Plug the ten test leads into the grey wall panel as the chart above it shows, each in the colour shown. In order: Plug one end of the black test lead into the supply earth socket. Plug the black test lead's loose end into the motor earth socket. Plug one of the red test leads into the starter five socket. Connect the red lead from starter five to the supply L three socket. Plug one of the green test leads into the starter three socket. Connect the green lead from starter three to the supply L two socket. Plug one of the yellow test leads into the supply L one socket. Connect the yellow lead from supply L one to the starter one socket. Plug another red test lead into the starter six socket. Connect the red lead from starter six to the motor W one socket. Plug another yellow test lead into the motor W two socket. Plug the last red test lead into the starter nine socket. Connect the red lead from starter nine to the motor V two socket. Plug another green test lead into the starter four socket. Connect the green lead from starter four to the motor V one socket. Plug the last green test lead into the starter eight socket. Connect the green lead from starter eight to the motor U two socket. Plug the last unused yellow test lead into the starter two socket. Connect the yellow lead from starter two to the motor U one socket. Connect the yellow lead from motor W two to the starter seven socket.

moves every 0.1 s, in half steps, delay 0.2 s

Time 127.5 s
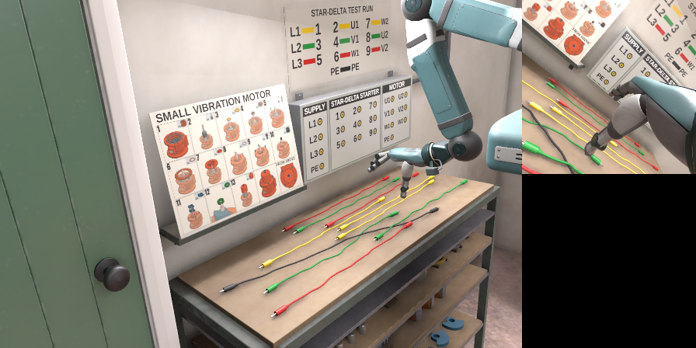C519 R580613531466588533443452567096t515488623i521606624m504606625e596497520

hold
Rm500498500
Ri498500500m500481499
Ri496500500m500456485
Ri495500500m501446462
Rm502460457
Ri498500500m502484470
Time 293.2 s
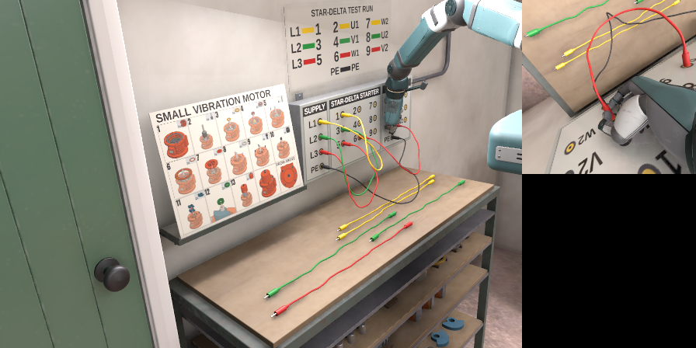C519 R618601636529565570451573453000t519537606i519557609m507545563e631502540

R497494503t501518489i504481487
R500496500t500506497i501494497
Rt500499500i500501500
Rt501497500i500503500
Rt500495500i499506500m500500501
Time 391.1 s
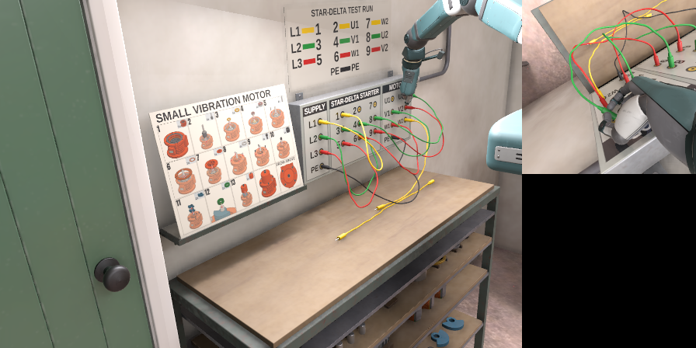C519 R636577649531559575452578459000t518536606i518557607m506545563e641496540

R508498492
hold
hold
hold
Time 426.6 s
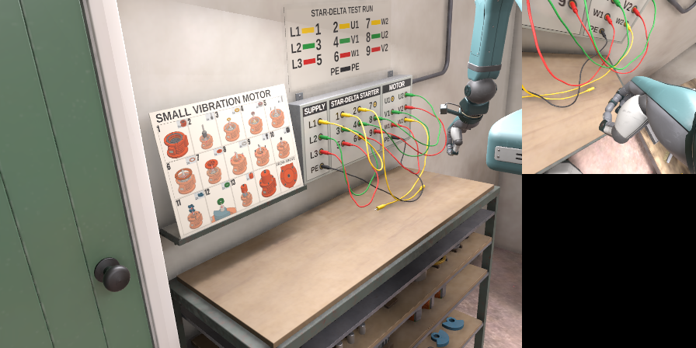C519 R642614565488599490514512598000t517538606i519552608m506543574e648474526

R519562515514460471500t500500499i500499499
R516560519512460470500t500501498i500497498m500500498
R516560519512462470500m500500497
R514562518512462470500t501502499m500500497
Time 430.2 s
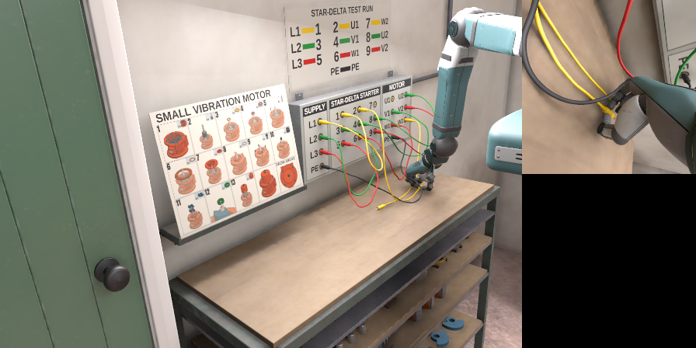C519 R630651599532592524440500580002t518534605i518558607m507544574e637515545

Rm500500497
Rm500500497
R503504497t501511494m500500497
Ri502487493m500500497
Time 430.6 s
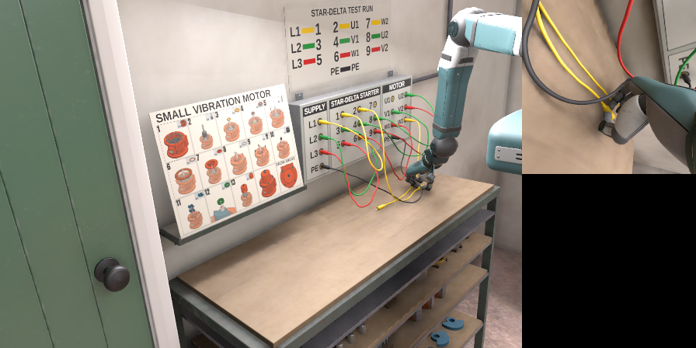C519 R630651599532592524440500580000t518536605i518558607m507544569e637515545

hold
Ri500488493m500500497
Ri495491495m500500497
hold
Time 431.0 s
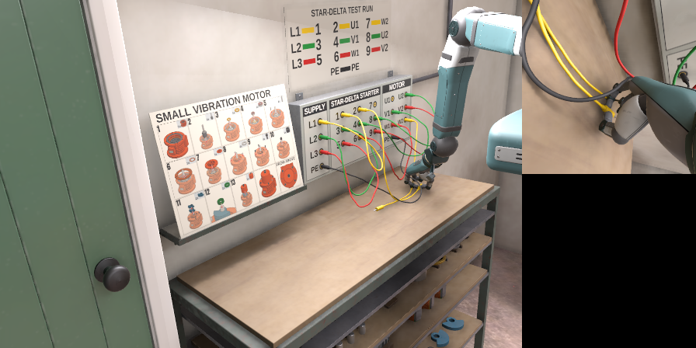C519 R631650600532592525441499581000t517537605i527555607m507544566e637515545

R505504497i496490494m500501498
R508496502
R509470498t503511495i501487493
R508434492t502508497i502491495
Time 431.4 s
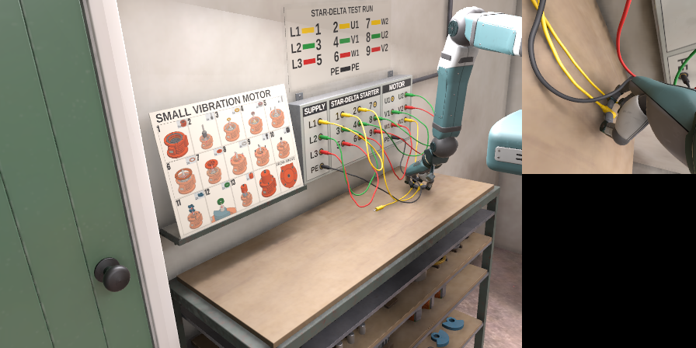C519 R630650599532592524440500580000t517536605i518557608m507545563e637514545

R512406487500502500500t501505499i501494497
R520392481500504500500t501506498i500493497
R532398467500506500500t501508497i501492496
R547414449499506498500t502509496i502491495
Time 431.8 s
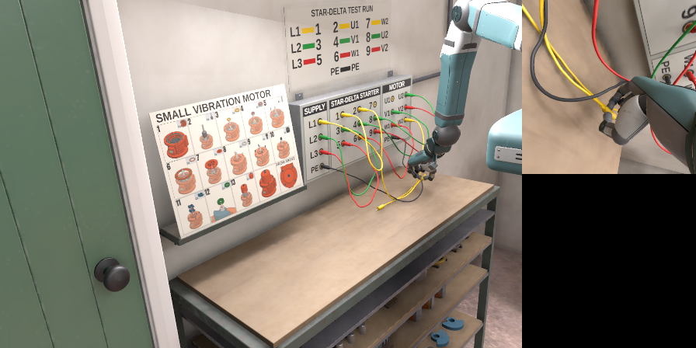C519 R632635597532592524441500581000t517536606i519557608m507545563e639498540

R554440446495496488500t501511495i502489494
R548466461490482475500t502512494i502488493
R539486478486470467500t502513493i503487492
R532494488484464467500
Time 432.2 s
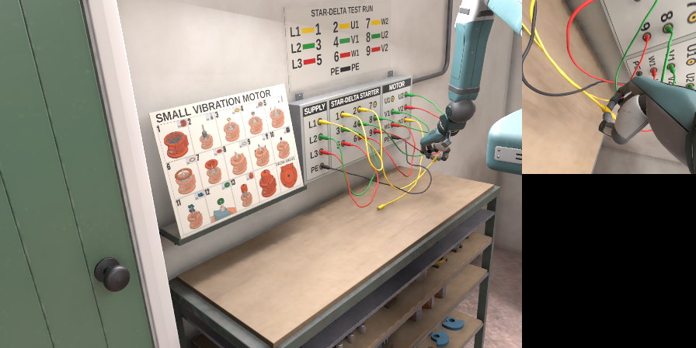C519 R641619587537590523441505580000t517536606i518557609m507545562e644483532

R527496493484462469500t501509495i502490494
R526496495485462471500t501506497i502494496
R527496493485462471500
R527496493485460473500
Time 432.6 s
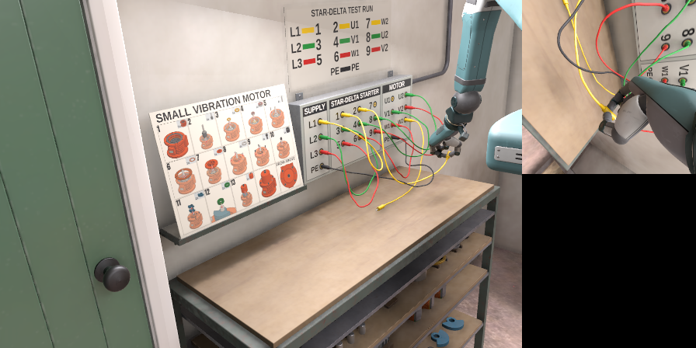C519 R648617585552582525426528561000t518536606i518557608m507545562e646480531

R527494493485460473500
R527494493484460475500
R524490496484458477500
R520484503483456479500
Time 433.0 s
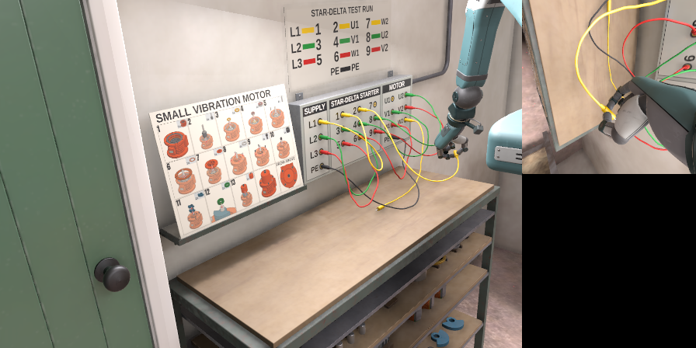C519 R654616583559574533420549534000t518536606i520557608m507545562e648478530

R511474511484456481500
R500462523484456483500
R486446537486456484500
R473432553489456487500
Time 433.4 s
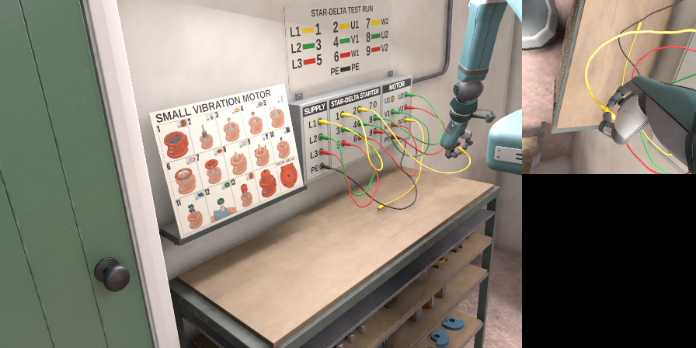C519 R657612585557569544423563501000t518536606i520557608m507545562e648475527

R462422564491462489500
R452420568491468493500t501507497i500492496
R448420569495474495500t501509496i500491495
R447420571497476495500t501510495i501490494
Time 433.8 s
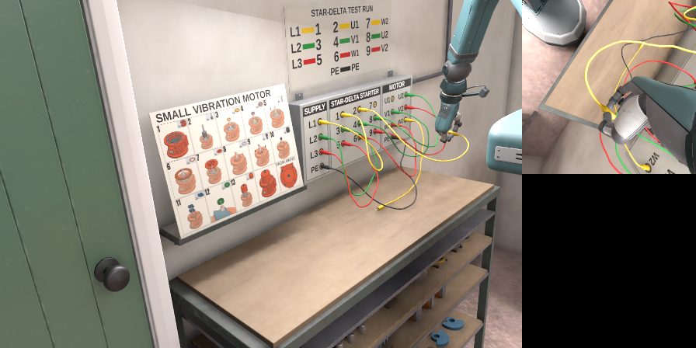C519 R650597597549569554432569474000t518536606i520557608m507545562e645472523

R445426570497478497500t501509496i502491495
R445434570497480497500t501510495i502490494
R443452571497482497500t501511494i502489493
R441474571499486498500t502512493i503487492
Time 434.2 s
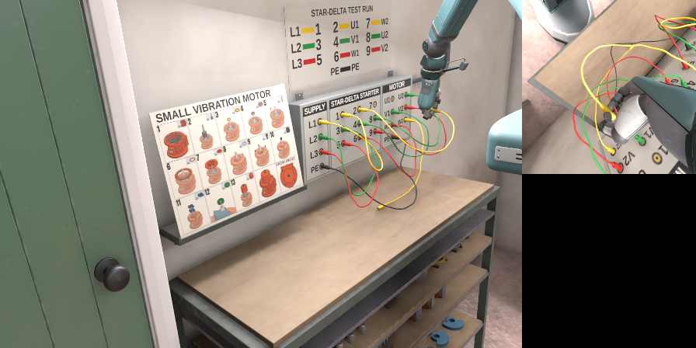C519 R638581612541569560440570460000t518536606i518557608m507545562e641473524

R447492564500490500500t502513493
R457502550502494501500
R472504534502496501500
R482504522
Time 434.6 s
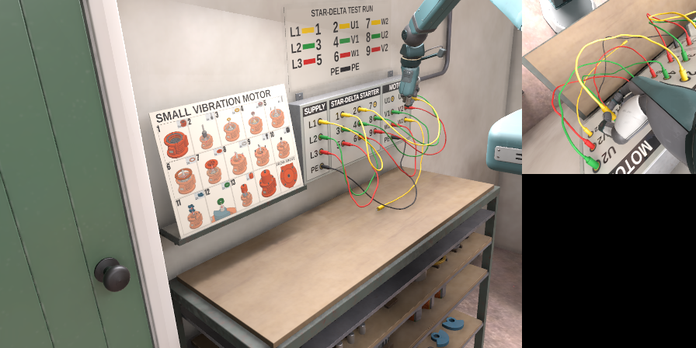C519 R626576626536570562445570454000t518536606i518557608m507545562e636482531

R488502513500498500500t501509496i502491495
R494502507t500506498i501494497
hold
Rt500506497
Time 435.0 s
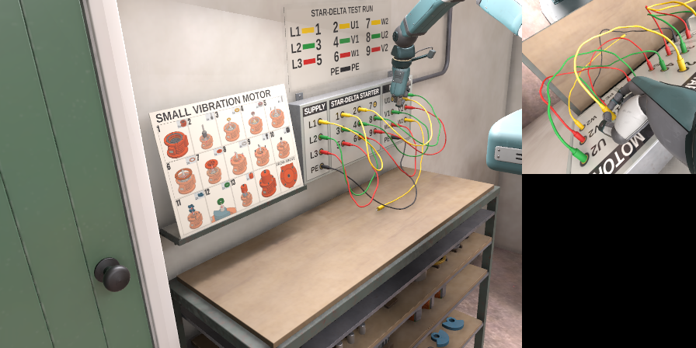C519 R623577630535569563446570453000t518536606i519557608m507545562e634486533

hold
R498500501498502499500
R490498512488508499500
R486498519482512499500
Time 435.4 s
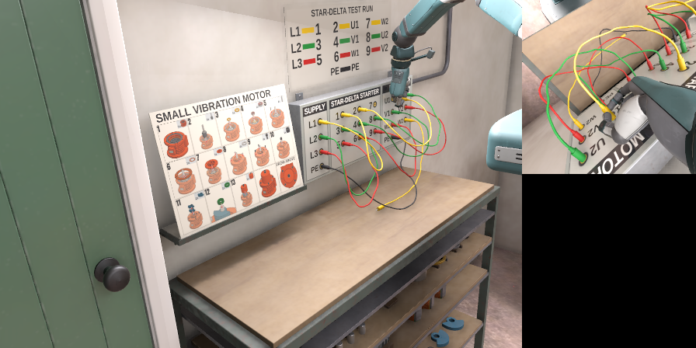C519 R623577630535570562446569453000t518536606i518557609m507545562e634486533

R489504516486508498500
R495508509t501506497
R497506503
R498502501
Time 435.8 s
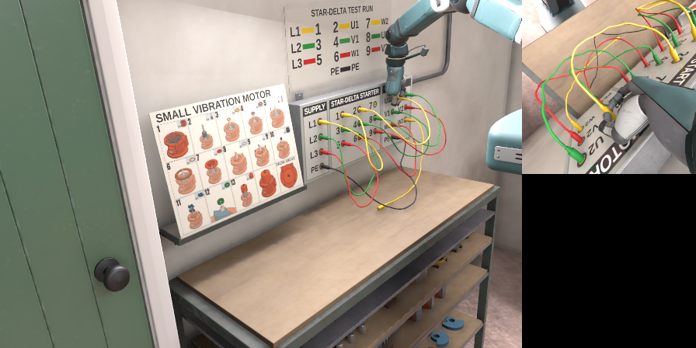C519 R621577633539575554444565450000t518536606i518557609m507545562e633496538

R497502503
R496502505508494500500
R495498503529478502500
R494494498539470502500
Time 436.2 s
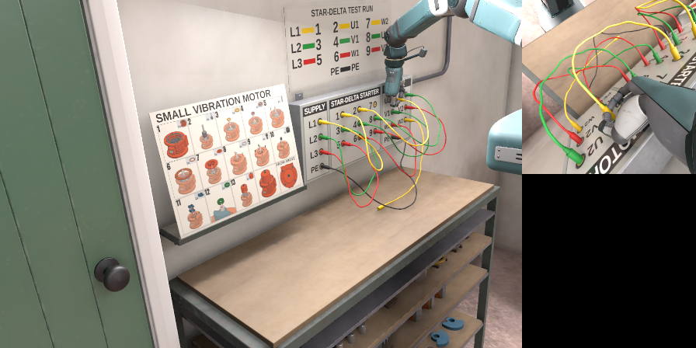C519 R620578634539575554444566450000t518536606i518557609m507545562e632496538

R495492495527480501500t500508496i502492496
R496498499511492499500t500510495i502490495
Rt500511494i502489493
R500500500500500500500t500512493i502488492
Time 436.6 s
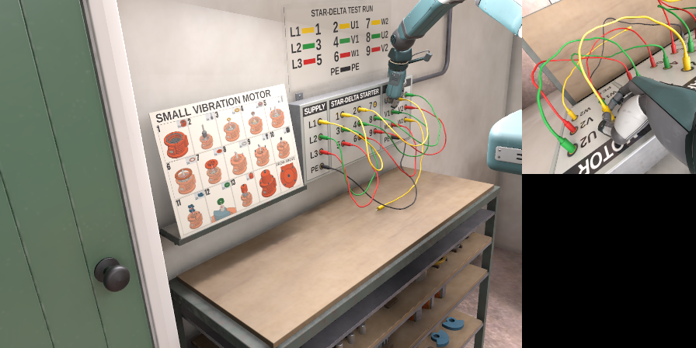C519 R619577634528562573450575456001t519535606i519557609m507545562e634485532

Rt501513492i503487492
R498498499t501513493
Rt502517490i504483489m500500501
R498498501t503525482i506477482
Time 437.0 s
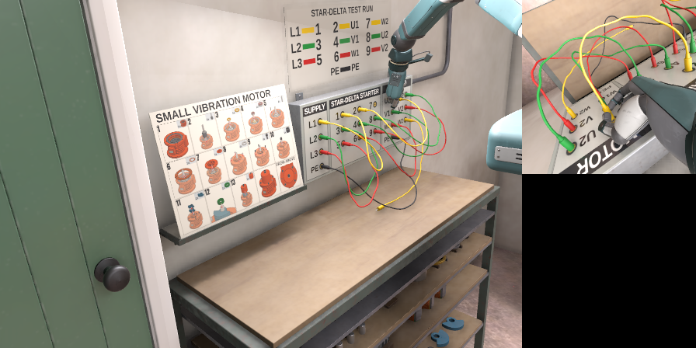C519 R619577634528562573450575456001t518535606i518557609m507545562e634485532

R497498503t503526480i506476480
R494498507i506475480
R491496510m500500499
R490496514
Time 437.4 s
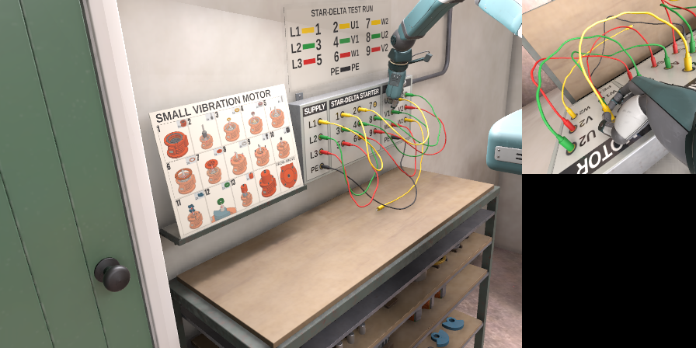C519 R619577635528562573450575456000t519536606i518557609m507545563e633486533

R489496516502498501500
R489496511
R490494506
R492492508
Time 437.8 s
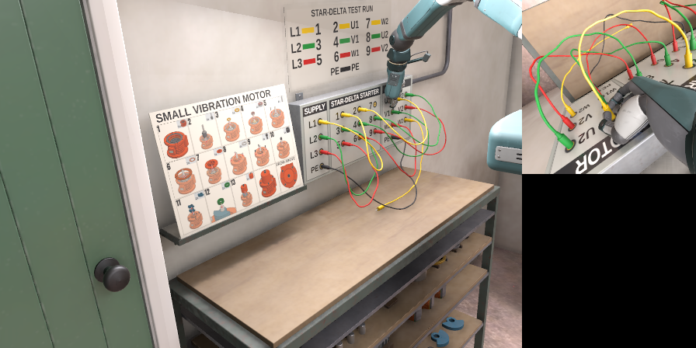C519 R618577637528562573451575456000t519537606i519557609m507545562e633487534

hold
Rt502524483
hold
hold
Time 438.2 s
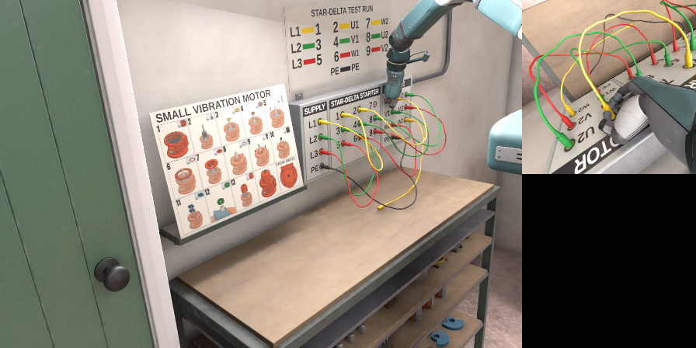C519 R618577637528562573451575455000t519537606i519557609m507545562e633488534

R495494503t501517489i503482488
R498496499500500500500t500504498i501495498
R501496498t500498500i500501500
Rt500497500i499503500
Rt500494500i499507499m500500501
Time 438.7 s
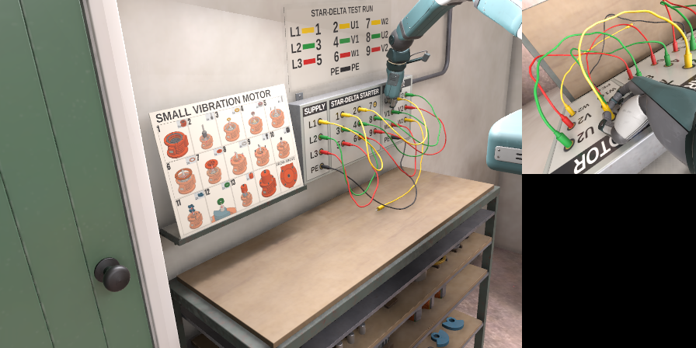C519 R618577636528562574451575455000t519536606i519558609m507545562e633487533

Rt499490501i498509498m500499505
Rt499493501m500499506
Rt499497500i500503499m500500506
Ri500499500m500500506
